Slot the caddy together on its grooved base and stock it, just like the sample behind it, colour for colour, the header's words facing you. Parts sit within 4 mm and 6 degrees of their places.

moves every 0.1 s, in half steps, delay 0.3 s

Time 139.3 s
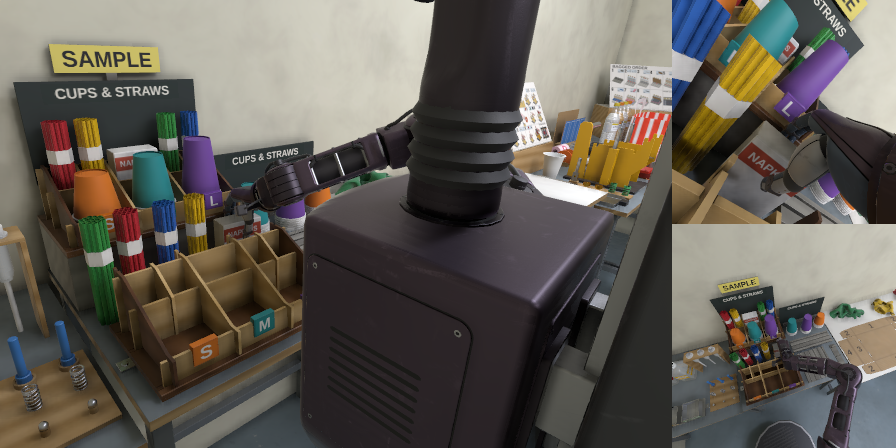C523 R453589454475593528439462570051t513507605i520571606m505570606r492534556l482533550e542534428

Ri500496500m500494500
Rt500498500i500495500m500500499
Ri500494499
Rt500498499i500494499
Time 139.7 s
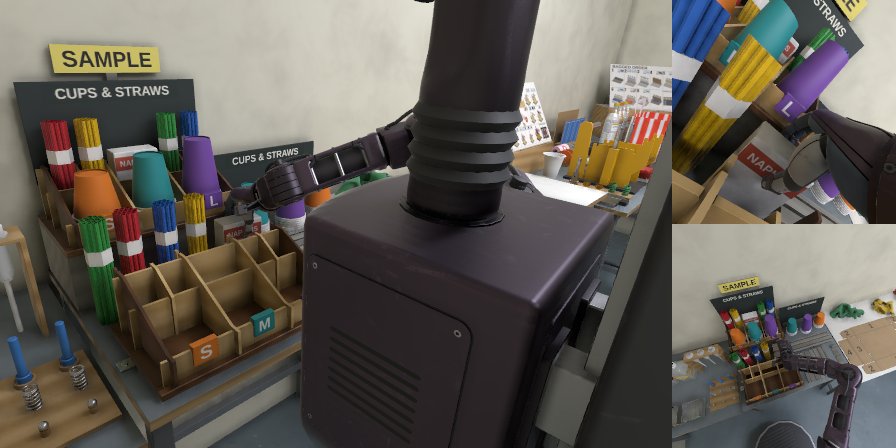C523 R453589454475593528439462570046t513508605i520568606m505565606r492534556l482533550e542534428

Ri500499499
Rt500505500i500499500m500497500r500500499l500500499
Rt500511500i500497500m500495500r500500497l500500498
Rt500509500i499495499l501500498
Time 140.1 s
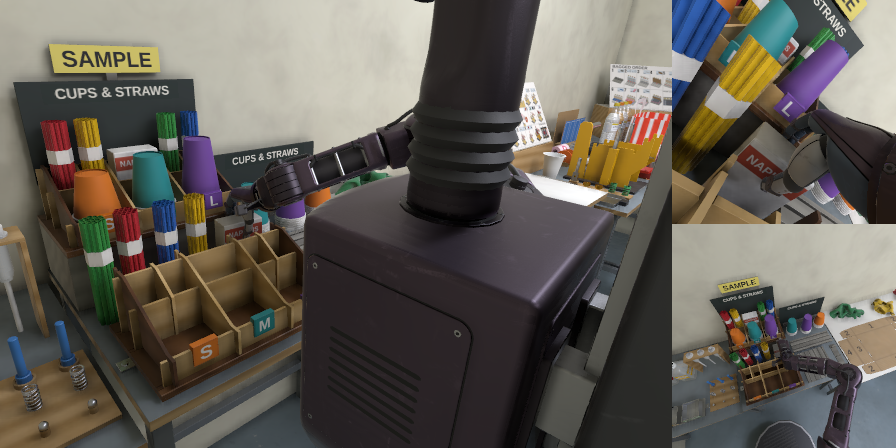C523 R453589454475593528439462570046t513505605i520562605m505565605r492534556l482533550e542534428

Rt500508500i499492499m500495499r500500497l501500498
Rt501508500m500495499l501500498
Rr500500498l500500498
Rt501510499r500500498l500500498
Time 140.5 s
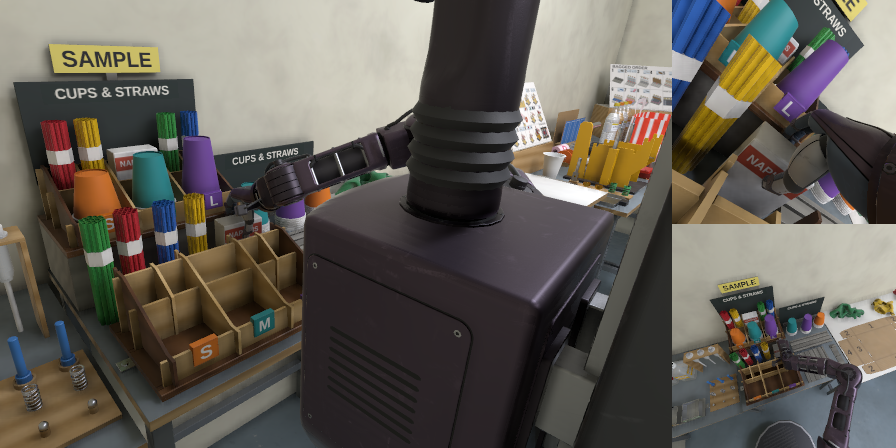C523 R453589454475593528439462570042t512508605i520562605m505563605r492534553l483533548e542534428

hold
R499496497r500500498l500500498
R499488497
R499466497e503478497
R501438498r500501498l500501499e509466495
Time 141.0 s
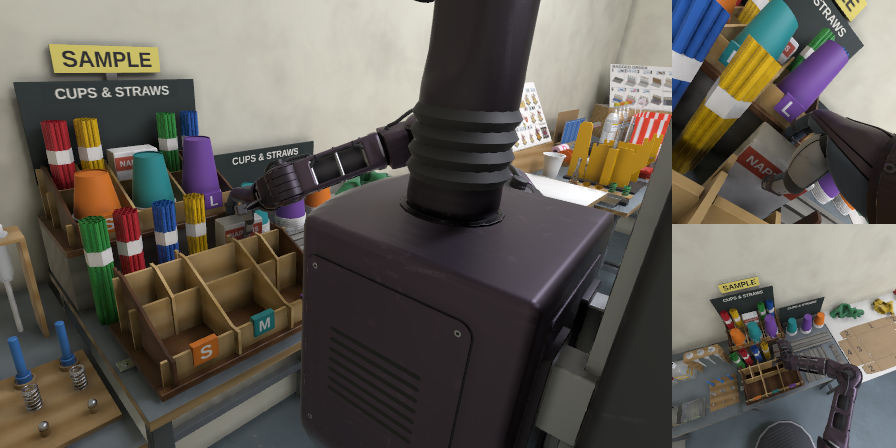C523 R453589454475593528439463570042t513507604i520561605m506562605r492534550l482533545e542534428

R502414496e518456493
R502398495500498500500e522452490
R505394489e523452488
R508398482500498500500e524452486
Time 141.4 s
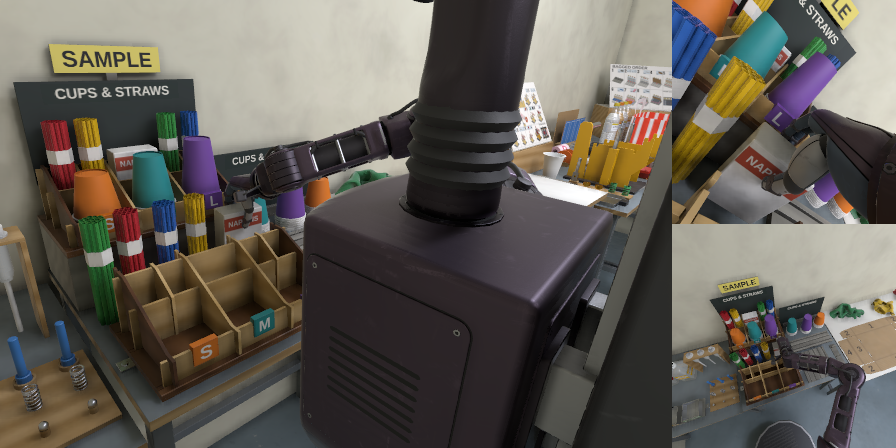C523 R453579454475593528439462570042t513507604i520561605m506562605r492534548l482534544e544528427

R509412465500498500500i500495499r500501499l500501499
R507434444502496501500
R502454422
R494470405500498500500
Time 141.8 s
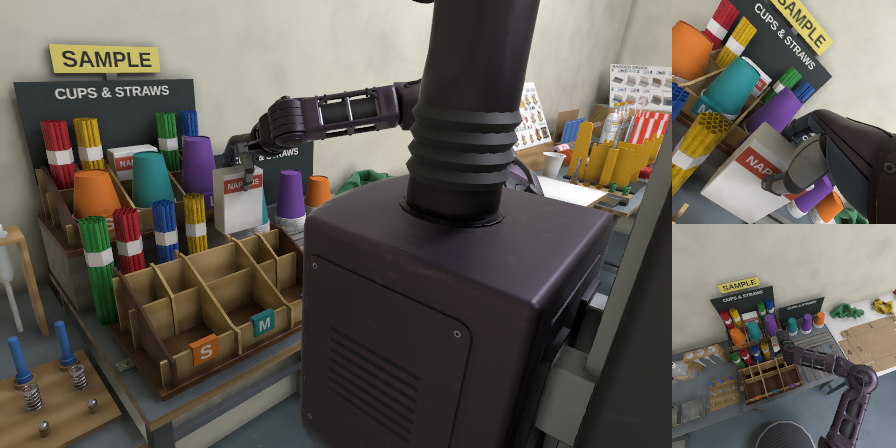C523 R455557449474593528438462569042t513507604i520561605m506562605r492535547l482535543e548519424

R489490397500498500500e472472490
R486510393500496500500e460476491
R488526409e459486495
R491534437
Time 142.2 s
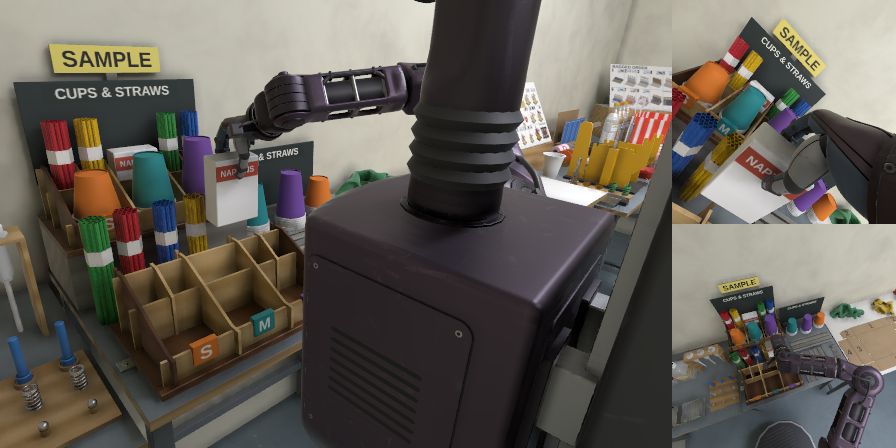C523 R453553430473592528437461568042t513507604i520561605m506562605r492535547l482535542e546513423

R495532463
R498516484498498499500
hold
hold
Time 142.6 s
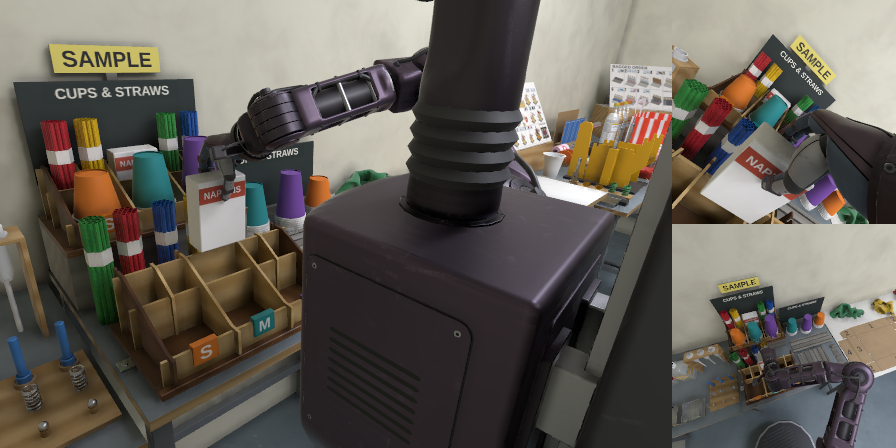C523 R452558419473592528437462567042t513507604i520561605m506562605r492535547l482535542e538512422

hold
R499506497496502494500
R496516498491504490500
R496538498
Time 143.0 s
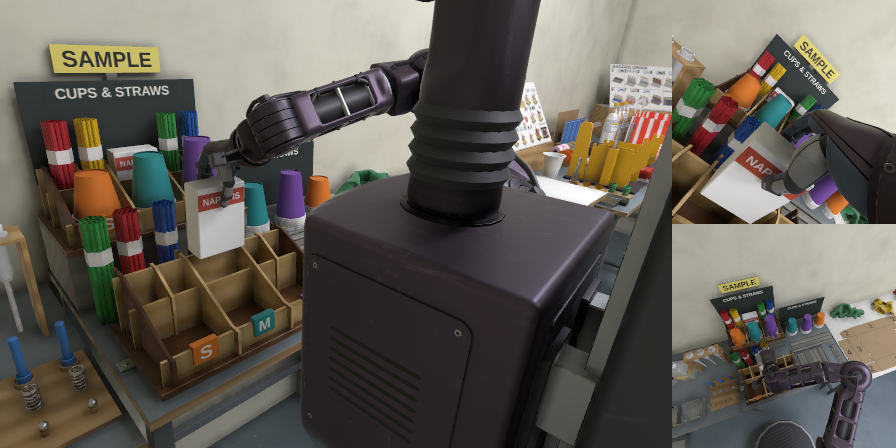C523 R452559419473593527436462567042t513507604i520561605m506562605r492535547l482535542e538513422

R499558497
R501574498e484536511
R501578498e481536509
R500578496e480542511
